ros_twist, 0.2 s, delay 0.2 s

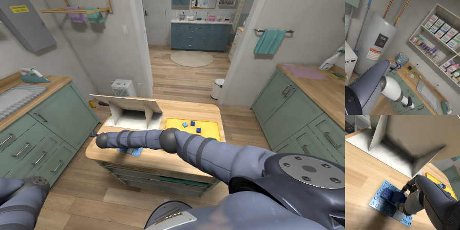R 572 91 55, -1 1 -100, 77 -64 -1, 16, tips 16 24 124, 16 65 125, 7 45 63, -10 43 56, -22 42 51. L 414 561 569, 89 35 -29, 38 -93 4, 96, tips 15 12 123, 21 -106 124, 4 -106 125, -13 -107 122, -28 -104 102. Base. Head -23 47. Camera 124 -30 705, 63 -26 -74, -38 -92 0

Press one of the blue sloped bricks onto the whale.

right_twist: {linear: {x: 0.002, y: 0.000, z: -0.019}, angular: {x: 0.00, y: 0.00, z: 0.00}}
right_gripper: {position: 0.001}
right_thumb: {thumb_x: 0.000, thumb_y: 0.000, thumb_z: 0.000}
right_index: {index_x: 0.000, index_y: 0.000, index_z: 0.000}
right_middle: {middle_x: 0.000, middle_y: 0.000, middle_z: 0.000}
right_ring: {ring_x: 0.000, ring_y: 0.000, ring_z: 0.000}
right_little: {little_x: 0.000, little_y: 0.000, little_z: 0.000}
left_twist: {linear: {x: 0.000, y: 0.000, z: 0.000}, angular: {x: 0.00, y: 0.00, z: 0.00}}
left_gripper: {position: 0.096}
left_thumb: {thumb_x: 0.000, thumb_y: 0.000, thumb_z: 0.000}
left_index: {index_x: 0.000, index_y: 0.000, index_z: 0.000}
left_middle: {middle_x: 0.000, middle_y: 0.000, middle_z: 0.000}
left_ring: {ring_x: 0.000, ring_y: 0.000, ring_z: 0.000}
left_little: {little_x: 0.000, little_y: 0.000, little_z: 0.000}
cmd_vel: {linear: {x: 0.000, y: 0.000}, angular: {z: 0.00}}
head: {pan: 0.00, tilt: 0.00}
